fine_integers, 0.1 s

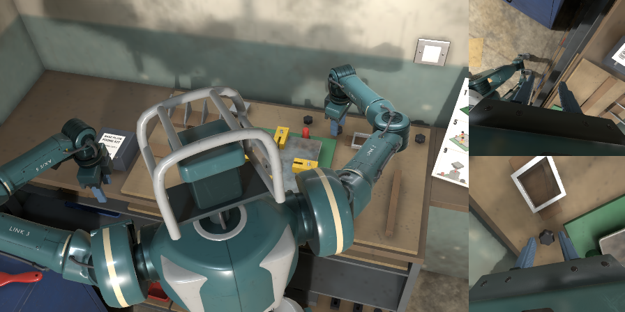R 549 -445 45, 0 1 -100, -70 71 1, 44. L 366 265 221, 0 0 -100, 96 -27 0, 48. Base. Camera -535 24 1280, 65 -8 -76, -22 -97 -9
54914,-44542,4506,-11899,29060,101,4438,36573,26517,22128,25061,18938,-67,4791,0,0,0

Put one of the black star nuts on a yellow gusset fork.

54912,-44541,3606,-11892,29048,85,4438,36540,26497,22149,25060,18937,-67,4791,3,8,-3
